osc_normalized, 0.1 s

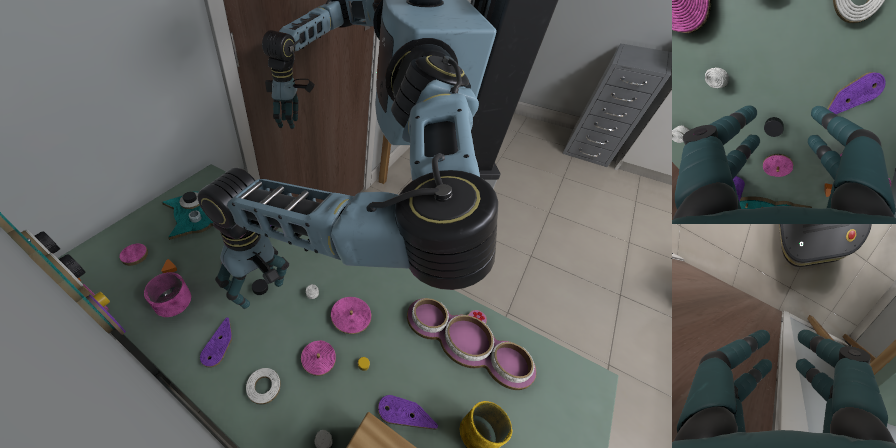R 375 -240 72, 0 0 -100, 13 99 0, 28, tips 19 -22 131, 19 22 131, -19 21 131, -19 -22 131. L 366 376 71, 0 0 -100, 76 65 0, 56, tips 19 36 131, 19 -36 131, -19 -36 131, -19 36 131. Base. Camera 208 746 618, 1 -70 -72, -100 -1 -1

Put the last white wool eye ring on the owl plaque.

[0.000, 0.000, 0.000, 0.000, 0.000, 0.000, 0.50, 0.000, 0.000, 0.000, 0.000, 0.000, 0.000, 0.000, 0.000, 0.000, 0.000, 0.000, 0.000, -0.011, 0.053, -0.002, 0.000, 0.001, -0.049, 0.00, 0.000, 0.000, 0.000, 0.000, 0.000, 0.000, 0.000, 0.000, 0.000, 0.000, 0.000, 0.000, 0.000, 0.000, 0.000]
